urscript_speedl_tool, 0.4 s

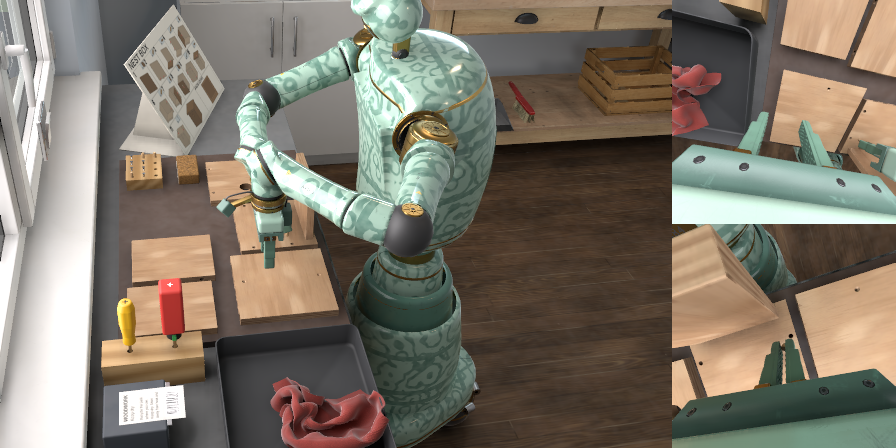R -50 1132 1515, 34 94 4, 14 -1 -99, 6. L -77 1021 1268, 0 100 0, -18 0 98, 44. Base. Camera 1215, 3 59 80, 100 -6 0

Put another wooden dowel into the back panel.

speedl(in_tool([0.010, 0.015, 0.015, 0.06, 0.00, -0.13]), a=5) # right
rq_move(254) # right
speedl(in_tool([0.000, 0.000, 0.000, 0.00, 0.00, 0.00]), a=5) # left
rq_move(153) # left
set_base([0.000, 0.000, 0.000])
